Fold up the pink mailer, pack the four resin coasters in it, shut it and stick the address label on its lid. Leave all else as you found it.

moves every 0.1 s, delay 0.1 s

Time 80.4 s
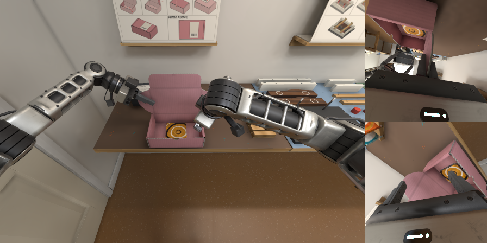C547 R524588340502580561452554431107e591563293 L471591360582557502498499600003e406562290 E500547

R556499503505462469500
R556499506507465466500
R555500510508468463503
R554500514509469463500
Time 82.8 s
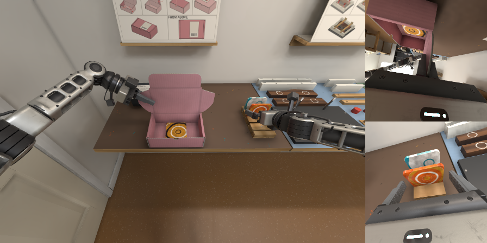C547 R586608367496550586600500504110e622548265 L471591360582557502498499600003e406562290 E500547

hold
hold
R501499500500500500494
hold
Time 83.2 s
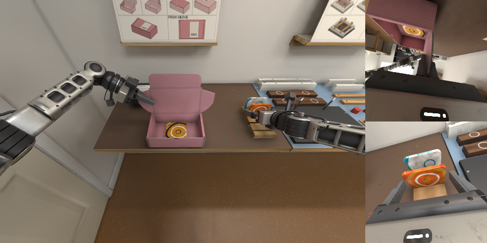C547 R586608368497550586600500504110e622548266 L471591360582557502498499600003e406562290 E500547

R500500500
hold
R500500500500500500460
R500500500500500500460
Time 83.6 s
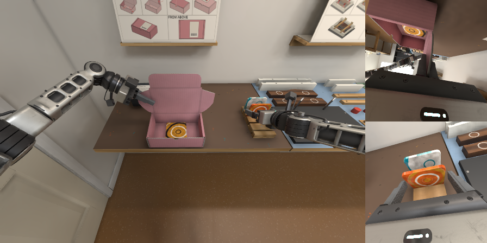C547 R586608368496550586600500504089e622548266 L471591360582557502498499600003e406562290 E500547

R500500500500500500490
R500500500500500500490
R500500500500500500490
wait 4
R500493500
R500484500
R500474500
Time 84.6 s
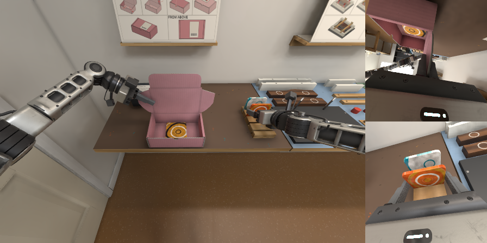C547 R586607368496550586600500504089e622548266 L471591360582557502498499600003e406562290 E500547

R499467499
R495464493
R488464485500502502500
R476469477498510511500
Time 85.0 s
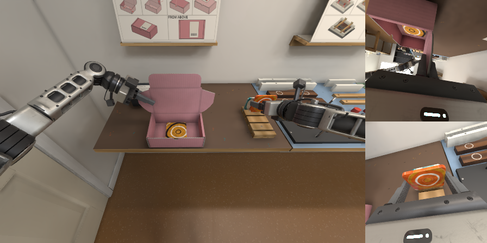C547 R585594367497550586600500504089e624542263 L471591360582557502498499600003e406562290 E500547

R465477472495518522500
R457487470493524529500
R453495471491528533500
R452500472491531536500
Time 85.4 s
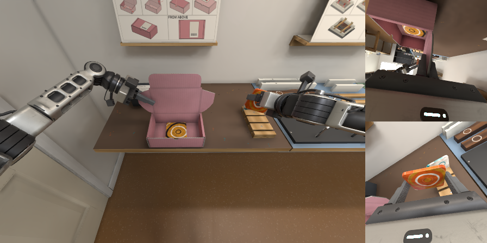C547 R572584355502555583594526480089e624540263 L471591360582557502498499600003e406562290 E500547

R451502474490533538500e479512535
R449503477490534539500e474514537
R447502481490535540500e470519536
R446504485491537540500e463524535
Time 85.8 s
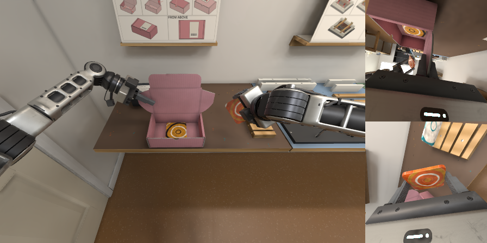C547 R551584344505569572549562438089e615546277 L471591360582557502498499600003e406562290 E500547

R446504489493539538500
R445504494494542535500
R445505499495544533500
R445507503496543531500
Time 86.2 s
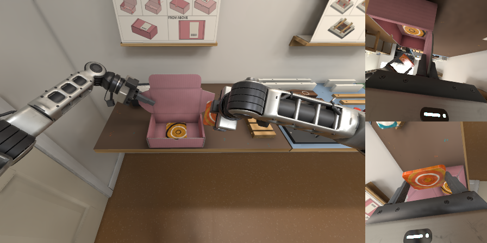C547 R525587339502579561462557427089e590561294 L471591360582557502498499600003e406562290 E500547

R446509505496542529500
R449512506496539528500
R453516507496537526500
R462519507497534524500e460519494
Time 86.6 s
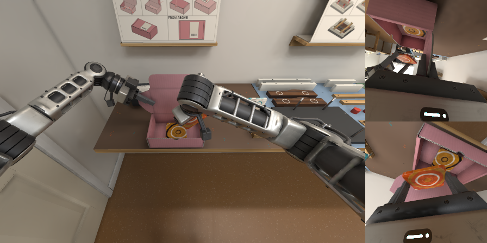C547 R505590341503584554413529460089e570570297 L471591360582557502498499600003e406562290 E500547

R472521507498529521500e472516492
R485527505499517513500
R495534503
R500535502
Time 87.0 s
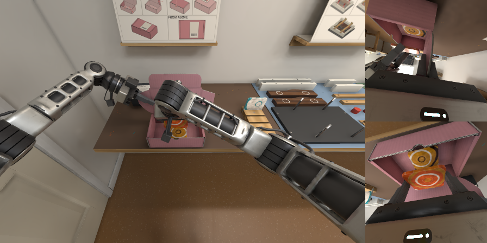C547 R493600343500587550400501498089e557577294 L471591360582557502498499600003e406562290 E500547

R501531503
R500525504
R500519505
R500513504
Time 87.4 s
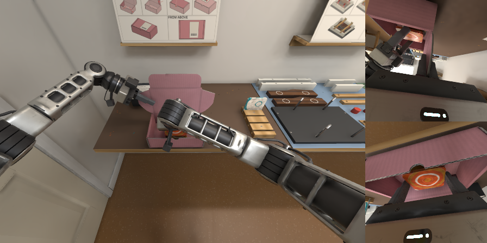C547 R493613344500587550400500498089e558582290 L471591360582557502498499600003e406562290 E500547

R500508503
hold
hold
hold
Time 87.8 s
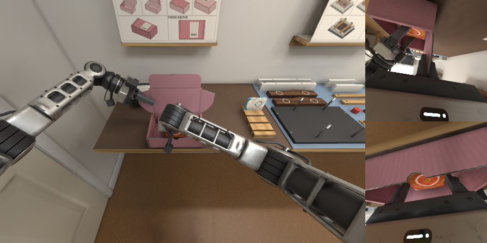C547 R493617346499586550400500498089e558583289 L471591360582557502498499600003e406562290 E500547

R500501500500500500515
hold
hold
hold
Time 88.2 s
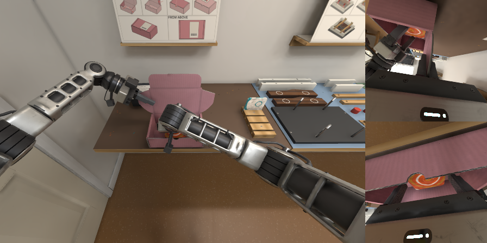C547 R493617346499586550400500498104e558583289 L471591360582557502498499600003e406562290 E500547

R500495498
R500487496
R500476495
R500466495e499489510
R502460495500495496500e501484513
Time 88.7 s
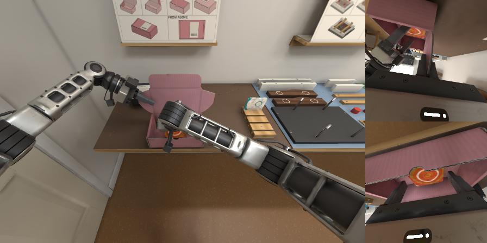C547 R493610344499586550400500498104e558580291 L471591360582557502498499600003e406562290 E500547

R507460494501486490500e505480515
R517464494502478484500e516478515
R531470494503474481500e530478511
R542478495503471480500e543479505
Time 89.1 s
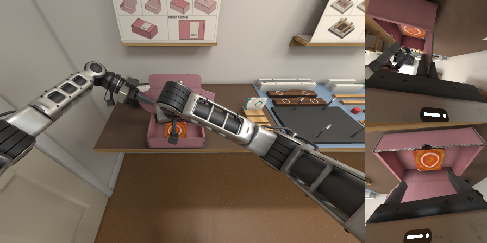C547 R496595342501585552403513480104e561574296 L471591360582557502498499600003e406562290 E500547

R549487496503469478500e553480499
R552494497504467477503
R553497498504466476500
R553498499504465475500
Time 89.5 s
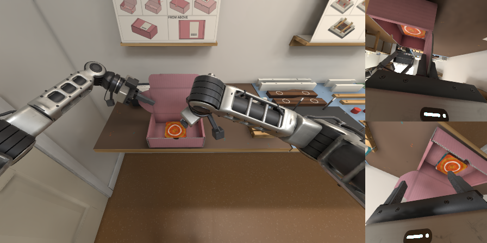C547 R519588340502581559436546439107e589563294 L471591360582557502498499600003e406562290 E500547

R552499501504464474500
R551499504504465473500
R551499508505466471500
R550499514506468469500
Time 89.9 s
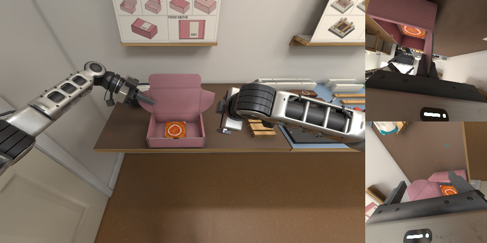C547 R538587341501577564487564424107e606555285 L471591360582557502498499600003e406562290 E500547

R548499520507470467500
R545500526508471466503
R542502530508472467500
R542506530508473468500
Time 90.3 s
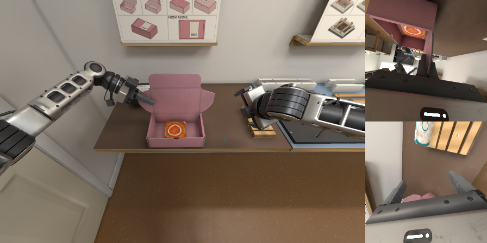C547 R558587349504569573551561439110e618546273 L471591360582557502498499600003e406562290 E500547

R542512528508474469500
R540518523507475471500
R536522517507477472500
R529521511507478474500
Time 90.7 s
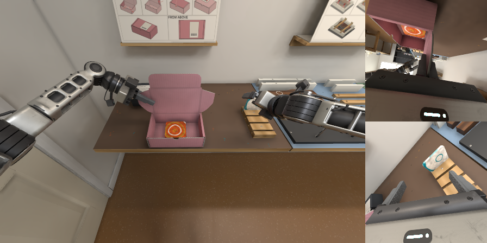C547 R576592361503558582590533473110e623544265 L471591360582557502498499600003e406562290 E500547

R521518507506480477500
R513513503504486483500
R505506501502493492500
hold
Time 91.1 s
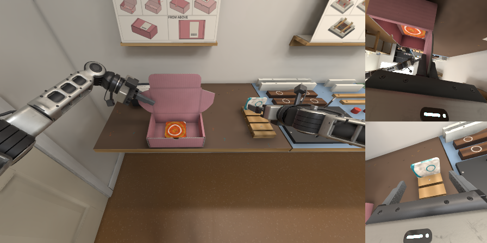C547 R586599364497550586600502502110e624544261 L471591360582557502498499600003e406562290 E500547

hold
R500504507
R500509515e494502514
R500512521e491503519
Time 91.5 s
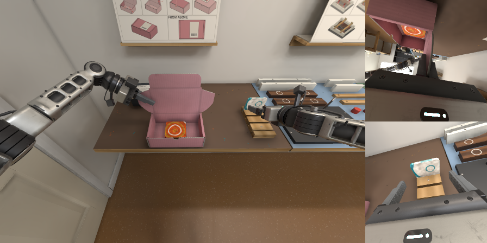C547 R586601366496550587600500504110e623545264 L471591360582557502498499600003e406562290 E500547

R500512523500499500500e490507518
R500513521
R500511519500499500500
R499508515
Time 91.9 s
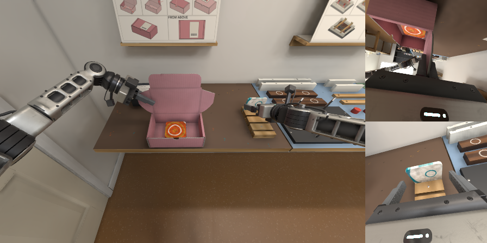C547 R586606375495550586600500505110e620547270 L471591360582557502498499600003e406562290 E500547

R500506510
hold
hold
hold
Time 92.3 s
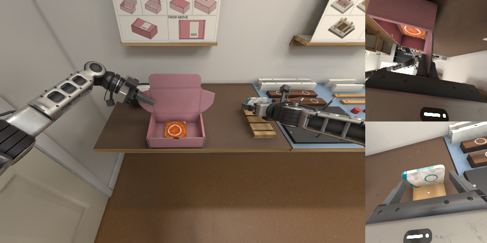C547 R586608379495550586600500506110e617549273 L471591360582557502498499600003e406562290 E500547

R500500500500500500494
hold
hold
hold
R499500500500500500460
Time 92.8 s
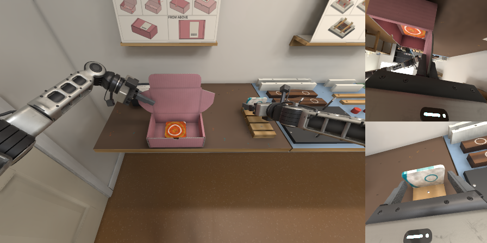C547 R586608379495550586600500506104e617549273 L471591360582557502498499600003e406562290 E500547

R499500500500500500460
R500500500500500500490
R500500500500500500490
R500500500500500500490
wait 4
R500492500
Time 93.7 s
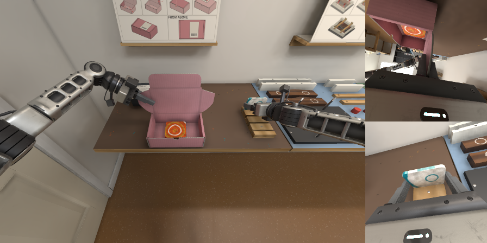C547 R586608379495550586600500506089e617549273 L471591360582557502498499600003e406562290 E500547

R500483500
R501474501
R500468499
R495465492
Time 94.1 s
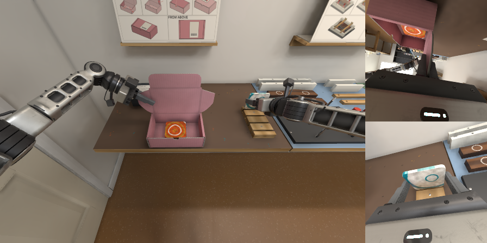C547 R586600379495550587600500506089e619546273 L471591360582557502498499600003e406562290 E500547

R490466484499501501500
R480472475498507509500
R471478469496515517500
R465486466494521524500
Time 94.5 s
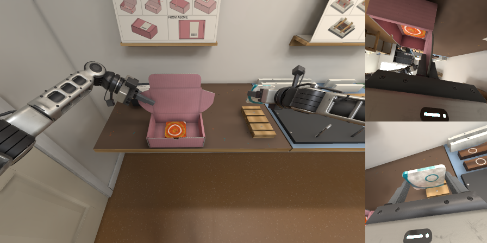C547 R578586369498552585599513495089e622539268 L471591360582557502498499600003e406562290 E500547

R462492466493524528500
R461498466492527531500
R459501466491529533500
R458502468491530535500e484509523
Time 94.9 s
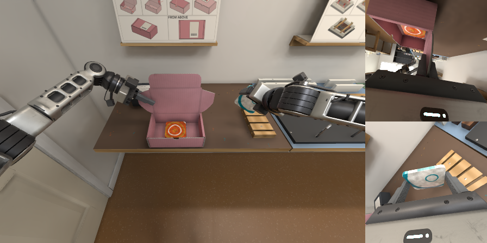C547 R564584356504561579580545461089e621541270 L471591360582557502498499600003e406562290 E500547

R456503471491532536500e481508527
R454503475490533538500e478513527
R452503478490533538500
R451504482492536535500
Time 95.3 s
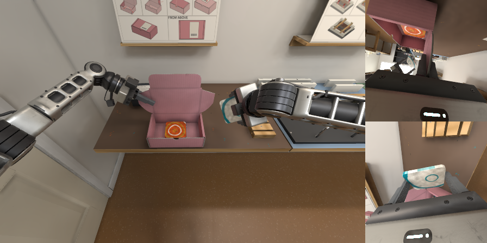C547 R545585344502574568522566428089e613545280 L471591360582557502498499600003e406562290 E500547

R449504487494539532500
R448504494496540529500
R448505499496540528500
R448507503496539527500
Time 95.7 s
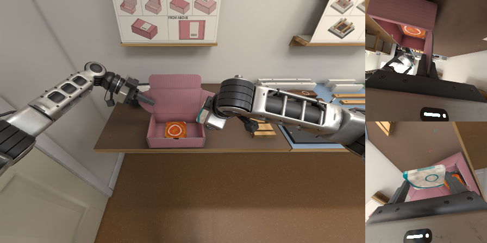C547 R523587339503580560451553431089e595556293 L471591360582557502498499600003e406562290 E500547

R449509505496537527500e444524512
R452511506497535525500e449520506
R456514507497533524500e454519500
R464516507497530522500
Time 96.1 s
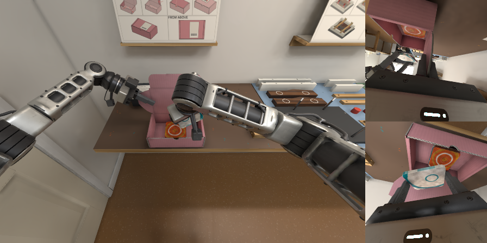C547 R502591341502585553408522469089e571567299 L471591360582557502498499600003e406562290 E500547

R473519507497526519500
R486526505499515511500
R495533502500505504500
R500533502
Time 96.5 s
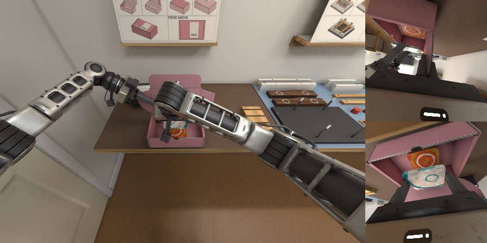C547 R493601343500587550400501498089e558574296 L471591360582557502498499600003e406562290 E500547

R501529503
R501523505
R500519505
R500512504
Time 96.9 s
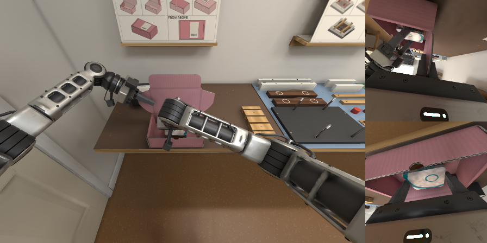C547 R493613345499587550400500498089e559579292 L471591360582557502498499600003e406562290 E500547

R500507502
R500503501
hold
hold
R501501500500500500515
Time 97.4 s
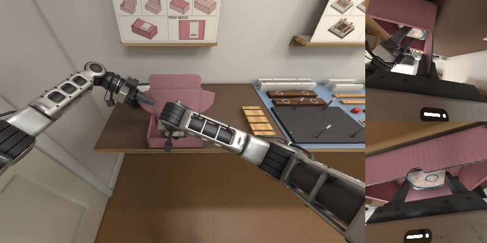C547 R492615346499587550400500498089e559580292 L471591360582557502498499600003e406562290 E500547

hold
hold
hold
R500496498
R500488496e501495505
